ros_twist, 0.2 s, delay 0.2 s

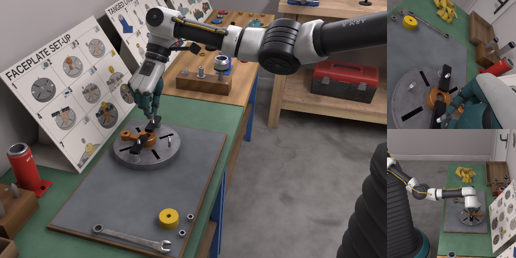R 477 -548 106, 0 0 -100, 66 76 0, 0, tips 14 37 126, 16 60 125, 6 45 63, -10 43 56, -22 42 51. Base. Camera 520 268 633, -15 -80 -58, -98 19 0

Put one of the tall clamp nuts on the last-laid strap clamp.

twist: {linear: {x: -0.006, y: 0.000, z: -0.015}, angular: {x: 0.00, y: 0.00, z: 0.00}}
gripper: {position: 0.000}
thumb: {thumb_x: 0.000, thumb_y: 0.000, thumb_z: 0.000}
index: {index_x: 0.000, index_y: 0.000, index_z: 0.000}
middle: {middle_x: 0.000, middle_y: 0.000, middle_z: 0.000}
ring: {ring_x: 0.000, ring_y: 0.000, ring_z: 0.000}
little: {little_x: 0.000, little_y: 0.000, little_z: 0.000}
cmd_vel: {linear: {x: 0.000, y: 0.000}, angular: {z: 0.00}}
